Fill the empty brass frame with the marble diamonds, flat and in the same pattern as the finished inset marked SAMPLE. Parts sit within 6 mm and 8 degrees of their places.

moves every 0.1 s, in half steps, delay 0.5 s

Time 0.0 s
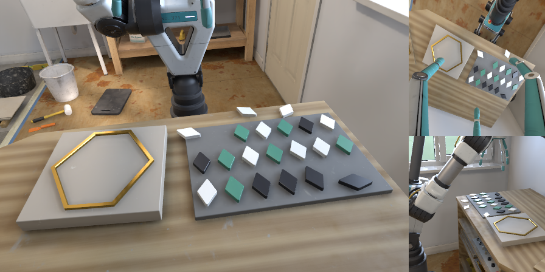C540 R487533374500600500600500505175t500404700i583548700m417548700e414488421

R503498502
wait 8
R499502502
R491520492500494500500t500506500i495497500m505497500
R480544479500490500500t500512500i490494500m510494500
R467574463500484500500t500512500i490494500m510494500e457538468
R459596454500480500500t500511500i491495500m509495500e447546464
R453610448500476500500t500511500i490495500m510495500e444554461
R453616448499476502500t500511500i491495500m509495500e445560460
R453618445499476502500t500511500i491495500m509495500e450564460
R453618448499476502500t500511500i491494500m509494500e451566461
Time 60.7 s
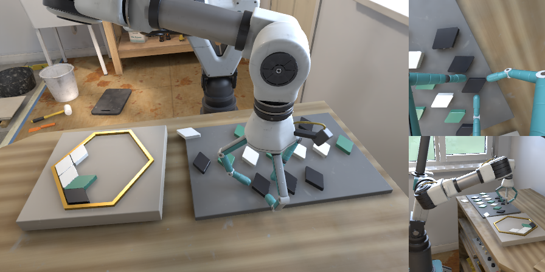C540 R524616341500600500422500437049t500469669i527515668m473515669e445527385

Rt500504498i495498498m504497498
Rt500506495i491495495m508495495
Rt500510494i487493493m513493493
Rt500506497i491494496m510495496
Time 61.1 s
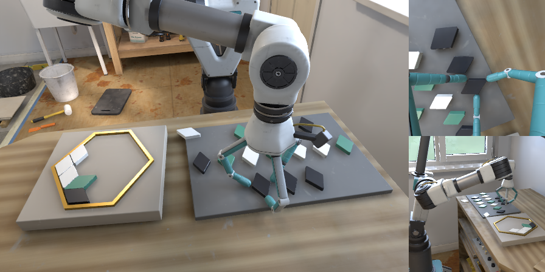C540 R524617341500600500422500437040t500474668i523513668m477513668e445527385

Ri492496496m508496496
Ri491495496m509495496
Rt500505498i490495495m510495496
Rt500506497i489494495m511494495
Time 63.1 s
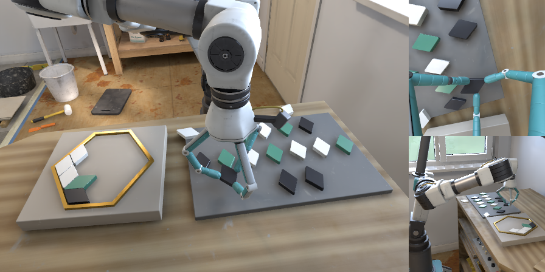C540 R503610343501600499439500421036t500477665i522512667m478512666e425525392

R378488518502466501500e415528560
R378488518500464500500e418526565
R380492519499464502500
R378494518501464503500
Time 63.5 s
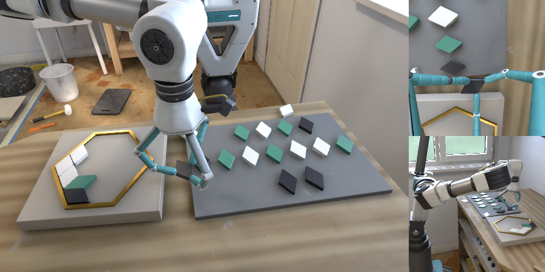C540 R479608346501600500460500408036t500477665i522512667m478512666e407528401

R383494519501464503500
R391494517502466501500
R412494515502470501500
R437494510499474502500
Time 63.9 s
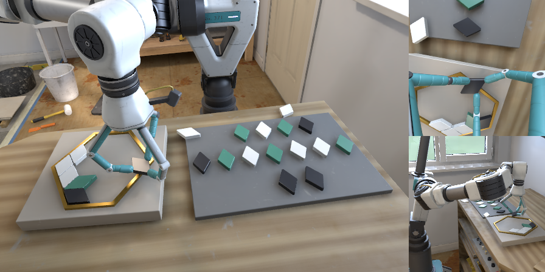C540 R458607349501600499480500402036t500477665i522512667m478512666e392532412

R465494505499482502500
hold
R498496503
hold
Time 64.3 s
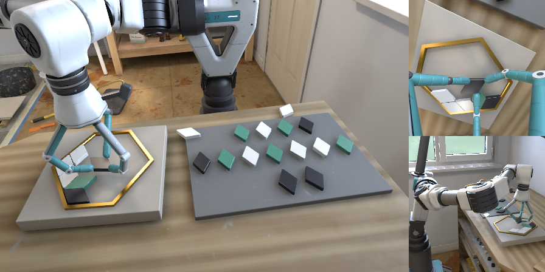C540 R439606351501600500500500400036t500477665i522512667m478512666e382538422

hold
hold
R503504502e501500498
R503512502502502501500e502500497
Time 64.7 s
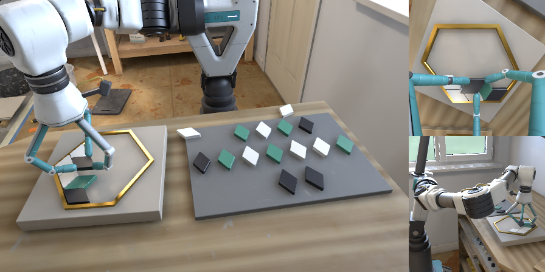C540 R436606352501600500506500400036t500477665i522512667m478512666e380540425

R503516502e501500498
R502516501e501506496
R500512500
R500510500t500505498i491496496m508495496
Rt500502500i497499499m503498499
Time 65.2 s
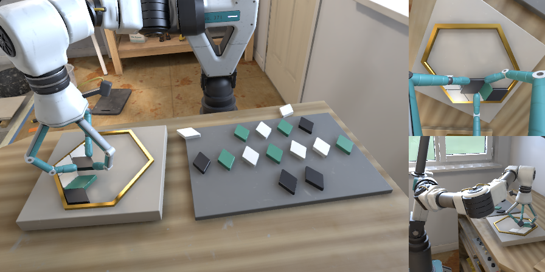C540 R436607352500600500505500400036t500477665i522512667m478512666e380540425

Rt500499500i501500500m500501500
R502498501t500499500i501501500m499501500
Rt500498500i502501500m498501500
Rt500495502i504503502m496502502
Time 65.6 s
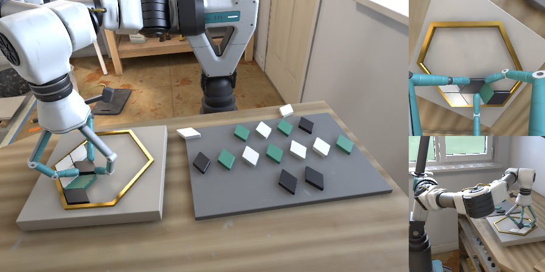C540 R436610351500600501505501400036t500477665i522512667m478512666e380540424

Rt500495503m496502502
Rt500496502m497502502
Rm497502502
hold
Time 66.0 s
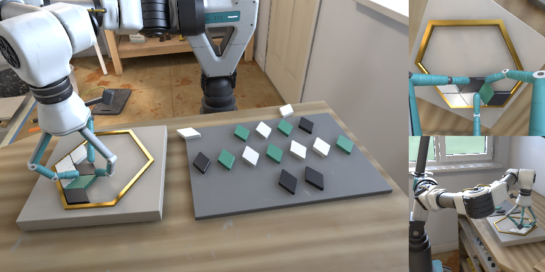C540 R436610351500600501505501400039t500475665i523513667m477513667e380540424

Rm497502502
Rm497502502
Rm497502502
Rm497502502
Rm497502502
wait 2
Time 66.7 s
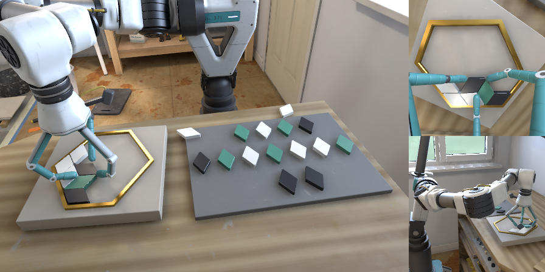C540 R436610351500600500505500400048t500470668i526515669m473515668e380540424

R502488501m498502502
R505478503
R518468513500498500500
R539466527500496500500m501499499
R567472547500494500500t500499501
R589482561500494500500e514478490
R604490572500492500500
R609498575500492500500
R610504573500492500500
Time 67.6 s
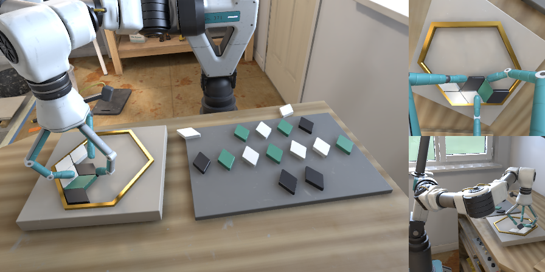C540 R437607352500600500505500400049t500470668i526515669m472517670e381539424

R609508575500494500500
R609512575501492498500e536474466
R607516574501492498500e545472460
R603520569501492498500e548472458
